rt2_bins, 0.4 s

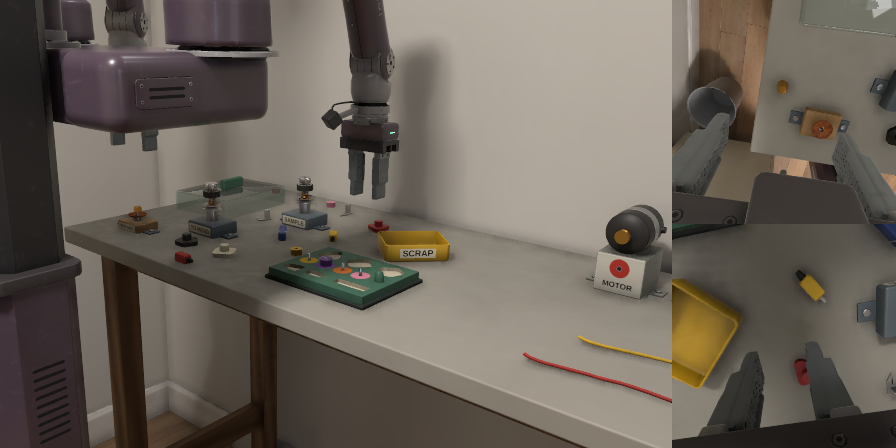R 474 -101 93, 0 0 -100, 1 100 0, 38. L 284 327 152, -1 0 -100, 0 -100 0, 94. Base. Camera -479 -793 356, 75 60 -27, 63 -78 2

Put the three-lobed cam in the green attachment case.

0 168 142 121 128 128 128 151 128 128 128 128 128 128 0 128 128 128
